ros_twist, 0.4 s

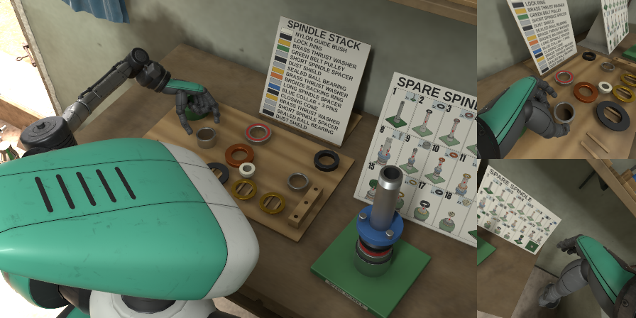R 466 -406 405, 2 0 -100, 100 3 2, 96, tips 15 -12 123, 21 106 124, 4 106 125, -13 107 122, -28 104 102. L 567 391 60, -23 -53 -81, -91 42 -1, 39, tips 15 -9 125, 15 -83 125, 6 -44 74, -10 -40 66, -21 -39 59. Base. Camera -149 -341 1050, 51 44 -74, 61 -79 -5

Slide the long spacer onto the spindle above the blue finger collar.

right_twist: {linear: {x: 0.000, y: 0.000, z: 0.000}, angular: {x: 0.00, y: 0.00, z: 0.00}}
right_gripper: {position: 0.096}
right_thumb: {thumb_x: 0.000, thumb_y: 0.000, thumb_z: 0.000}
right_index: {index_x: 0.000, index_y: 0.000, index_z: 0.000}
right_middle: {middle_x: 0.000, middle_y: 0.000, middle_z: 0.000}
right_ring: {ring_x: 0.000, ring_y: 0.000, ring_z: 0.000}
right_little: {little_x: 0.000, little_y: 0.000, little_z: 0.000}
left_twist: {linear: {x: -0.009, y: -0.021, z: -0.044}, angular: {x: 0.00, y: 0.00, z: 0.00}}
left_gripper: {position: 0.039}
left_thumb: {thumb_x: 0.000, thumb_y: 0.000, thumb_z: 0.000}
left_index: {index_x: 0.000, index_y: 0.000, index_z: 0.000}
left_middle: {middle_x: 0.000, middle_y: 0.000, middle_z: 0.000}
left_ring: {ring_x: 0.000, ring_y: 0.000, ring_z: 0.000}
left_little: {little_x: 0.000, little_y: 0.000, little_z: 0.000}
cmd_vel: {linear: {x: 0.000, y: 0.000}, angular: {z: 0.000}}
